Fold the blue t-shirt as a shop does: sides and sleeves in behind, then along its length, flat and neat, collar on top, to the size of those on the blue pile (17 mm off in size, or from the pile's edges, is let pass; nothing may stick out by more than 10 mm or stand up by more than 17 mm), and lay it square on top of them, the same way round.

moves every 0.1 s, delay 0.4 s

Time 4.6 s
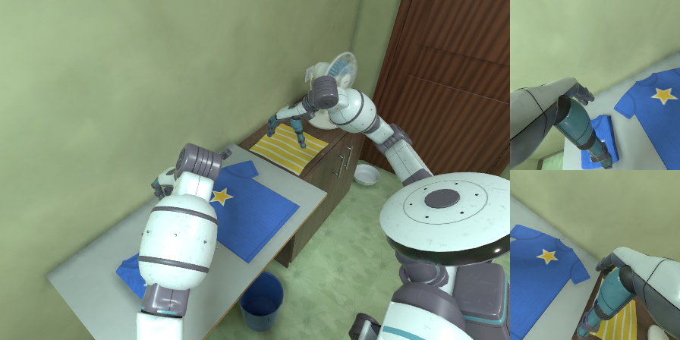C543 R529683488501600500416500555119t521486652i530630654m506630655e640696498 L446669394501600500584500445119t522514652i530370654m506370654e458662275

hold
R498498499496500503500t500503501i500497501m500496500 Lt500497501i500503501m500504500
R494495498489499507500t500507501i500493501m500493500 Lt500493501i500507501m500507500
R492493498484499509500t500510501i500490501m500490500 L501501501t500490501i500510501m500510500
R492494498483499509500t500510500i500490500m500490500 L502501501500501500500t500490500i500510500m500510500
R491495498482500509500t500510500i500491500m500489500 L502501501t500490500i500509500m500511500
R491495498482500509500t500510500i500490500m500489500 L502501501500501500500t500490500i500510500m500511500
R491495498482501508500t500511500i500490500m500489500 L503502501500502500500t500489500i500510500m500511500
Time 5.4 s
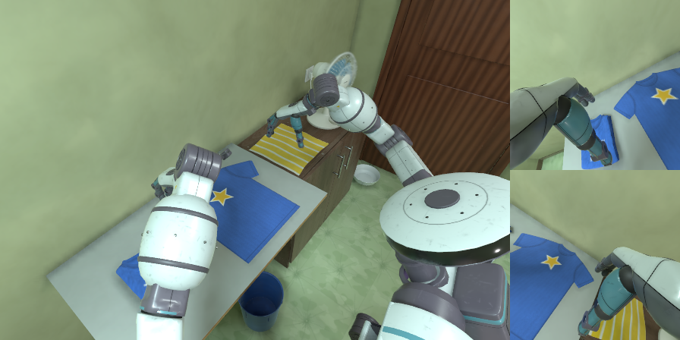C543 R527682486494599490416500554112t521492653i530623655m506625654e641697498 L446669394501600500584500446112t522508653i530377655m506375654e458662275

R492496498482501507500t500511500i500490500m500490500 L503502501500502500500t500489500i500510500m500510500
R492497498481501507500t500511500i500490500m500490500 L503502501500502500500t500489500i500510500m500510500
R491498499481502507500t500510500i500490500m500489500 L504502502500502500500t500490500i500511500m500511500
R491498499481502506500t500510500i500489500m500489500 L504503503500503500500t500490500i500511500m500511500
